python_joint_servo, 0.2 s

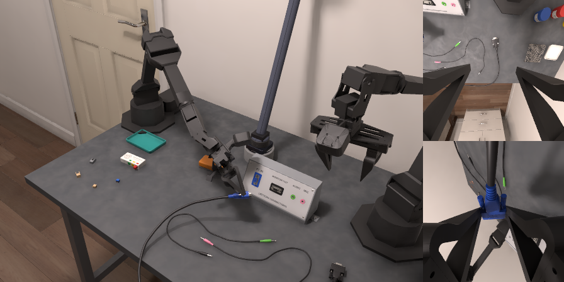R joints 66 29 95 -57 -13 -9, 275 119 103, 18 88 -44, -57 -28 -78, 33. L joints 26 -17 90 -5 108 25, 293 372 314, 1 9 -100, -1 100 9, 66. Camera 977 556 844, -65 -50 -57, -61 79 0
right.servo_j([1.160, 0.509, 1.654, -0.991, -0.223, -0.162])
right.gripper.move(0.033)
left.servo_j([0.462, -0.294, 1.578, -0.085, 1.884, 0.442])
left.gripper.move(0.066)

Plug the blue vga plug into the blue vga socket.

right.servo_j([1.138, 0.509, 1.667, -1.041, -0.315, -0.253])
right.gripper.move(0.023)
